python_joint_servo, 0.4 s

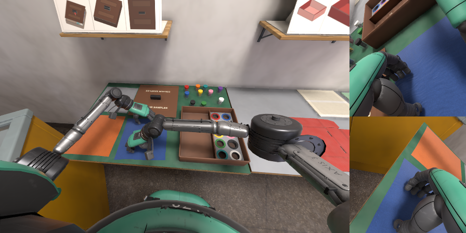R joints 69 3 -99 84 73 -42 -16, 317 213 22, 0 1 -100, -12 99 1, 59, tips 15 10 124, 21 84 125, 4 84 125, -12 84 122, -28 87 109. L joints 28 38 -22 83 78 -80 -72, 478 236 23, 0 -1 -100, -14 99 -1, 59, tips 15 -10 124, 21 -84 125, 4 -84 125, -12 -84 122, -27 -87 109. Torso joints 272. Base. Head 8 46. Camera 120 11 560, 62 10 -78, 14 -99 -1
right.servo_j([1.197, 0.051, -1.723, 1.472, 1.281, -0.729, -0.276])
right.gripper.move(0.059)
right.move_thumb(0.015, 0.010, 0.124)
right.move_index(0.021, 0.084, 0.125)
right.move_middle(0.004, 0.084, 0.125)
right.move_ring(-0.012, 0.084, 0.122)
right.move_little(-0.028, 0.087, 0.109)
left.servo_j([0.489, 0.672, -0.389, 1.443, 1.362, -1.395, -1.256])
left.gripper.move(0.059)
left.move_thumb(0.015, -0.010, 0.124)
left.move_index(0.021, -0.084, 0.125)
left.move_middle(0.004, -0.084, 0.125)
left.move_ring(-0.012, -0.084, 0.122)
left.move_little(-0.027, -0.087, 0.109)
torso.move(0.272)
base.move(0.000, 0.000, 0.000)
head.move(0.140, 0.803)

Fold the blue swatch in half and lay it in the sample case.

right.servo_j([1.194, 0.048, -1.724, 1.469, 1.278, -0.728, -0.274])
right.move_ring(-0.012, 0.085, 0.122)
left.servo_j([0.488, 0.671, -0.390, 1.440, 1.362, -1.394, -1.258])
left.move_little(-0.027, -0.086, 0.109)
head.move(0.141, 0.803)
